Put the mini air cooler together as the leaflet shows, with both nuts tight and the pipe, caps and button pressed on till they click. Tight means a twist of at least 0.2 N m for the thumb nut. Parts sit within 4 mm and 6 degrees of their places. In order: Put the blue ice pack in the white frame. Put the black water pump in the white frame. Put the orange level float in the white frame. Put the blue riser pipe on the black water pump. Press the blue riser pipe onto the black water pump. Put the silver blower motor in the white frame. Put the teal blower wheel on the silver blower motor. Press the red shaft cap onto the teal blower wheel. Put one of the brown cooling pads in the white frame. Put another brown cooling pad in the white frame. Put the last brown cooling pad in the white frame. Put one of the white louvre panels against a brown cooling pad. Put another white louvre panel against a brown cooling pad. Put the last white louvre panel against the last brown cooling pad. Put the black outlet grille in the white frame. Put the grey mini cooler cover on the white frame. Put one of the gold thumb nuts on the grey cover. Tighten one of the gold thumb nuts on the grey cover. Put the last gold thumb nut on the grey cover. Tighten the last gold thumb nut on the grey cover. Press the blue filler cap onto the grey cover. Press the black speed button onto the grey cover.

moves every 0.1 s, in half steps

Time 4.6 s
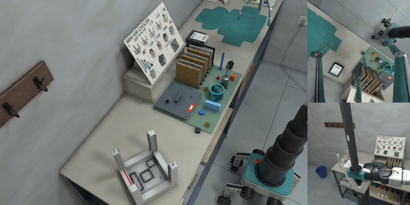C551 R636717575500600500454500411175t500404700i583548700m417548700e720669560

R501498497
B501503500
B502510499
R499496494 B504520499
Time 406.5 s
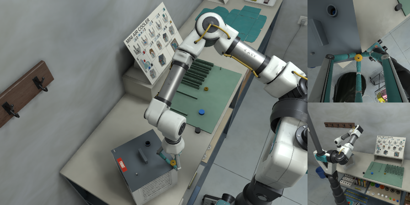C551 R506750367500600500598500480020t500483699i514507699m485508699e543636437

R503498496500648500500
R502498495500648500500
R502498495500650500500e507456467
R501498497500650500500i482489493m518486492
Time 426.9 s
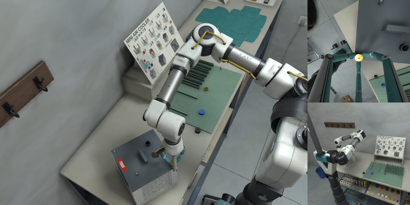C551 R506751367500600500503500600020t500484698i514509699m486508699e541653444

R498500496501650502500e503478496
R498500496501648502500
R498500496500648500500t500514495i481488492m520490492
R499500498500650500500i482488492e504470491
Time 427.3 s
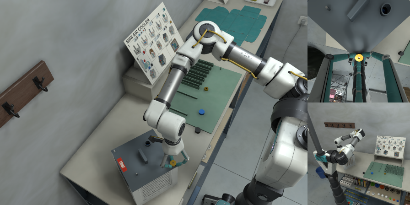C551 R506751367500600500572500570020t500484698i515509699m486508699e541649442

R499500498500650500500t500512496
R499500498500650500500t500514495i478487491m521488491
R499500498500650500500t500516495i476487490m522487490
R500500500500650500500m522486490
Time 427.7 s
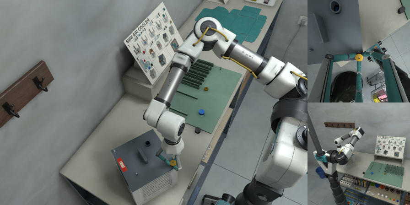C551 R506751367500600500597500477020t500484698i515508699m487509699e542644440

R502500499502650499500i475487489e502466483
R501500497502648499500i476487490
R501500497500648500500
R501500497500650500500
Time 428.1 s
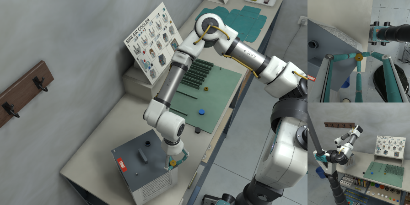C551 R506751367500600500544500410020t500484698i515508699m487508699e542637437

R504500498500650500500e506460474
R503500496500642500500
R503500496500600500500
R503500496500552500500
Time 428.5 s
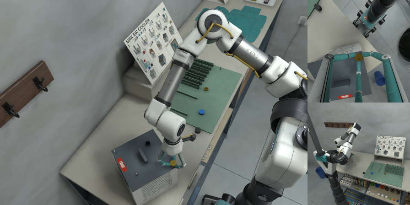C551 R506751367500600500471500404020t500484698i515508699m487508699e543630432

Rm522488491
hold
R502500495500500500500
hold
Rt500512496i482491493m516491493
R503498496t500504499i494497498m506497498
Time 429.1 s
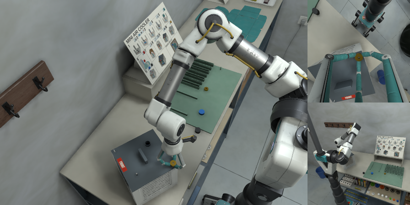C551 R506751367500600500468500405020t500484698i515508699m486508699e543630432

R502496495500490500500t500499500i501500500m499500500
R502496495500450500500t500499500i501501500m499500500
R500498496500402500500t500499500i501501500m499501500
R501498497500368500500t500499500i502501500m499502500
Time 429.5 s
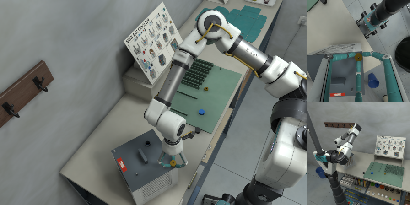C551 R506751367500600500491500400025t500481699i516509699m484509699e543632433

R501498497500354500500t500495500i505502500m495504500
R501498497500352500500t500493500i505502500
R501498497501350502500i503502500e498534522
R501498497501350502500t500499500m498501500
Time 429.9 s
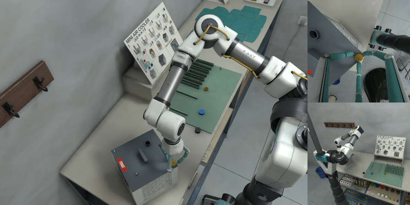C551 R506751367500600500578500438037t500474699i521512699m479513699e542640438

R501498497501350502500
R501498497500350500500
R501498497500350500500t500500501
R501498497500350500500e499530514
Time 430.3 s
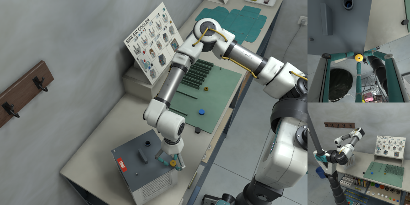C551 R506751367500600500598500522037t500475699i521512699m478513699e542646441

R501498497501350502500
R501498497501350502500
R500498496500350500500
R501498497500350500500
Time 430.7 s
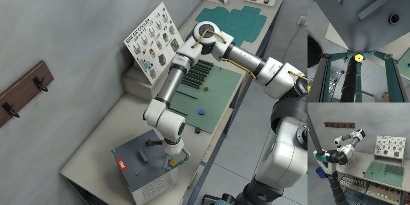C551 R506751367500600500544500590037t500475700i521512699m478513699e541650443

R501498497500350500500e501524511
R503498496500350500500
R503498496501350502500
R501498497500350500500e502516508
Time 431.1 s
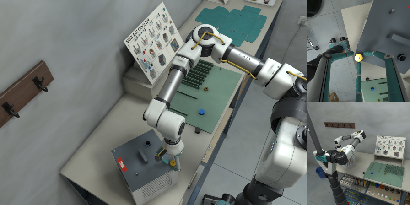C551 R506751367500600500458500591037t500475700i521512699m478513699e541654445

R501498497500352500500
R501498497500352500500
R500498496500350500500
R501498497500350500500
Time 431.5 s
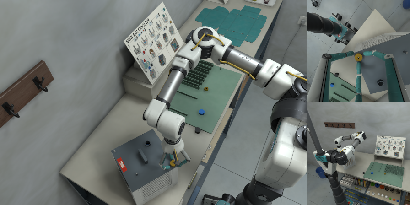C551 R506751367500600500407500536037t500475700i521512699m478513699e541657446

R501498497500350500500e501516506
R501498497500350500500
R501498497501358502500
R503498496501400502500
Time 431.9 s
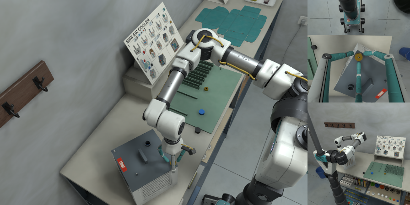C551 R506751367500600500413500450037t500475700i521512699m478513699e541660446

R500498496500448500500
hold
R501498497502496499500
hold
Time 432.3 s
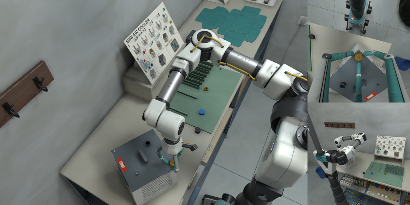C551 R506751367500600500427500432037t500475700i521512699m478513699e541661446

Rt500503500i499499501m502499501
Rt500506500i497498501m504498501
R501500497t500506500i496498500m504497500
R500502496t500505500i495497500m505497500
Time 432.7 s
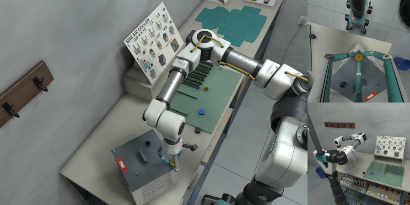C551 R506751367500600500427500431028t500481700i518510700m482511700e541661446

R500504496t500506498i492496497m508495497
Rt500516494i480489492m520488492
R501502497500508500500t500514495i483490494m516491494
R501502497500548500500i486491495m514492495e503492501
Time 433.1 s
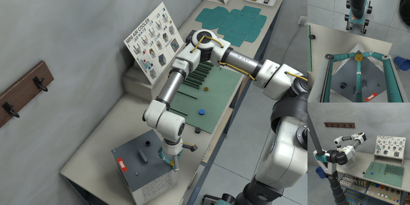C551 R506751367500600500425500433020t500483699i515509699m487509698e541661446

R501502497500592500500t500515495i483489493m517489493
R501500497500626500500t500517494i480487492m519487492
R500500496500638500500t500519493i477486490m521485490
R500500496500642500500t500521492i474485489m524483489
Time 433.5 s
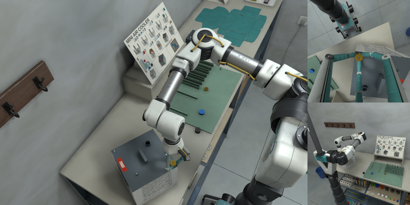C551 R506751367501600500400501498020t500484698i515508698m487509698e541659446

R500500496501644502500m523483489e502486499
R500500496501644502500t500522492i474484488m524482488
R500500496500642500500
R500500496500642500500m525483488e502484499
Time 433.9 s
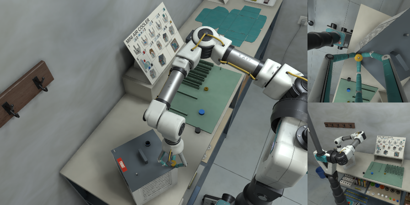C551 R506751367500600500433500574019t500484698i514509698m487508698e541657445

R500500496500642500500
R500500496500642500500
R500500496500642500500i476483488m524482488e504480498
R500500496500642500500
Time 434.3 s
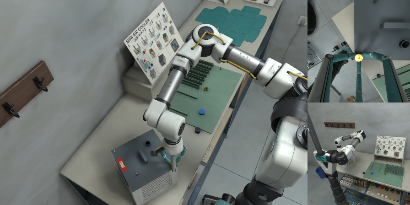C551 R506751367500600500510500599019t500484698i514508698m487509698e541654444

R500500496500644500500
R500500496501644502500
R500500496500642500500e503476494
R498500496500642500500
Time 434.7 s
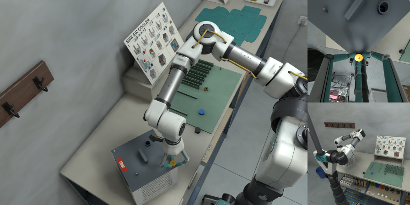C551 R506751367500600500575500566019t500484698i514508698m487509698e541650443

R498500496500642500500i474483488m524480488
R499500498500644500500
R499500498500636500500t500522492i471484487m522478488
R497500499500596500500t500522492i470487488m519476489
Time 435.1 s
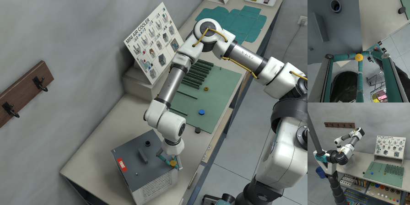C551 R506751366500600500598500480020t500484698i518504698m492512698e541645441

R500498500502550499500t500521492i469490488m516474489
Rt500520493i469493488m512473490
Rt500519493i470494489m510473491
R501500502500502500500i470495489m510472491
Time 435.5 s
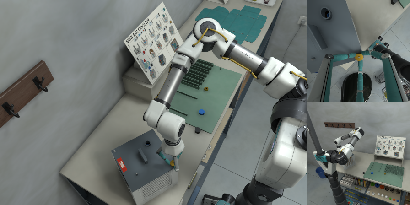C551 R506751366500600500595500468020t500484698i518504699m491512698e541644440

Rt501519494i470496490m509472491
Rt501520493i469496489m512472490
Rt500513495i478493492m513497495
R506496490t500500499i498495499m496508504
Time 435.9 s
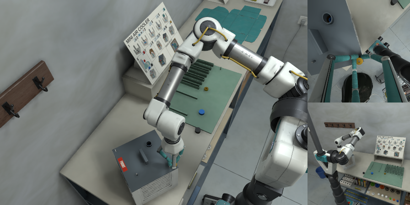C551 R506752368500600500594500467011t500492696i507510697m493486692e542644441

R502494487500492500500t500492502i509499502m491515506
R501494490500458500500t500492502i509500502m491516506e502502504
R503494494500418500500t500493502i508499501m493514504
R506496494500388500500t500495501i506499500m491511504
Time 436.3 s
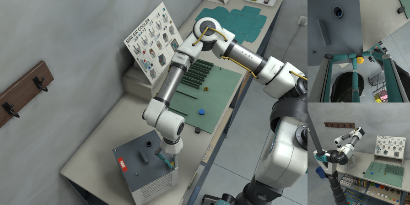C551 R505751367499600500600501494022t500483698i518507699m489489694e542644441

R509496495502382499500t500494500i506501500m485515504
R509496495502412499500t500494501i503504501m481520506
Ri501504501m479525507
R510500497t500497501i500503500m487533506
